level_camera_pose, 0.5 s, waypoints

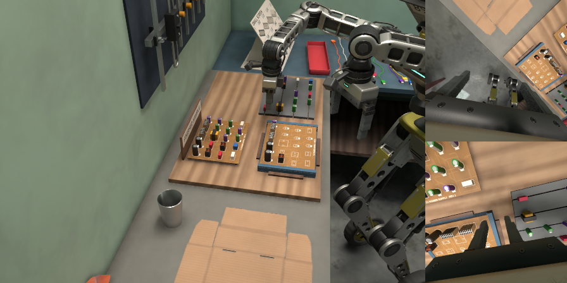R 182 795 1277, 0 100 0, 23 0 97, 36. L 316 579 834, 0 100 0, -32 0 95, 110. Base. Camera 905, -2 60 80, 100 3 0
R545699569500600500523500597036 L579645459500600500468500595110 B500500500

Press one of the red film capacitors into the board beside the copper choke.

R544707590500600500523500597036
